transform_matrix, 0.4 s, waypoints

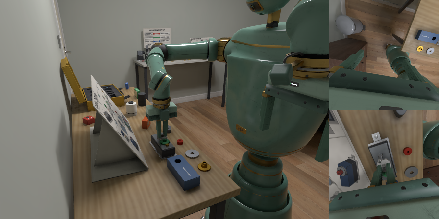R 456 -104 72, 0 1 -100, -100 6 0, 12. L 370 347 275, 0 0 -100, 0 -100 0, 110. Base. Camera 716 576 476, -34 -86 -38, -93 38 -1
right matrix: -0.063 -0.998 0.001 0.456 -0.998 0.063 0.006 -0.104 -0.006 0.000 -1.000 0.072; gripper: 0.012
left matrix: 1.000 0.001 0.000 0.370 0.001 -1.000 0.000 0.347 0.000 0.000 -1.000 0.275; gripper: 0.110
base: 0.000 0.000 0.000

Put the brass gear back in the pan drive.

right matrix: -0.062 -0.998 0.000 0.456 -0.998 0.062 0.007 -0.103 -0.007 0.001 -1.000 0.072; gripper: 0.038
left matrix: 1.000 0.001 0.000 0.369 0.001 -1.000 0.000 0.347 0.000 0.000 -1.000 0.275
